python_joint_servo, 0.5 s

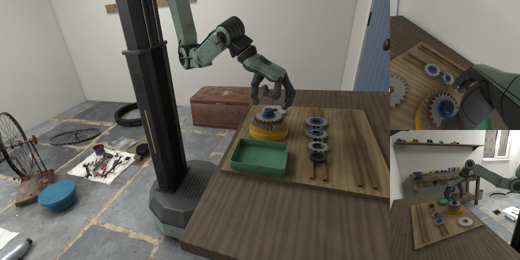R joints 42 10 107 20 -84 -29, 523 -290 977, 1 1 -100, 99 -16 1, 77, tips 20 8 149, 31 104 150, 8 104 150, -13 48 79. Torso joints 766. Base. Camera 598 -1046 1298, -38 79 -48, 92 37 -12
arm.servo_j([0.741, 0.174, 1.860, 0.345, -1.474, -0.508])
arm.gripper.move(0.077)
arm.move_thumb(0.020, 0.008, 0.149)
arm.move_index(0.031, 0.104, 0.150)
arm.move_middle(0.008, 0.104, 0.150)
arm.move_ring(-0.013, 0.048, 0.079)
torso.move(0.766)
base.move(0.000, 0.000, 0.000)

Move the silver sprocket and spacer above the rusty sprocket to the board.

arm.servo_j([0.749, 0.173, 1.856, 0.346, -1.476, -0.517])
